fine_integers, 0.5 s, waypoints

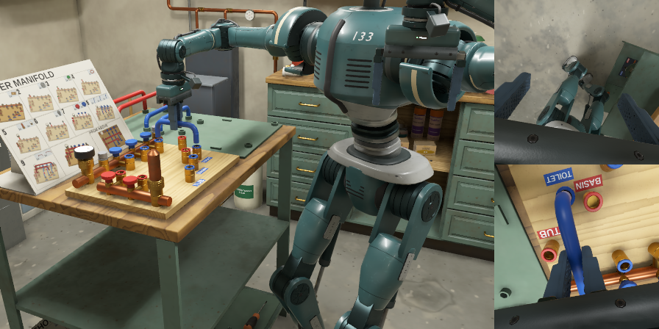R 357 -394 978, 0 0 -100, 87 49 0, 14. L 270 309 1186, 0 1 -100, 58 -82 0, 110. Base. Camera 968 781 1399, -55 -74 -39, -81 59 0
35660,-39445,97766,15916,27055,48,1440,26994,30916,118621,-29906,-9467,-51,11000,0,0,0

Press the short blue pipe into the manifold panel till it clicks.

35554,-39382,96423,15928,27059,44,732,26994,30920,118622,-29905,-9466,-52,11000,6,9,0
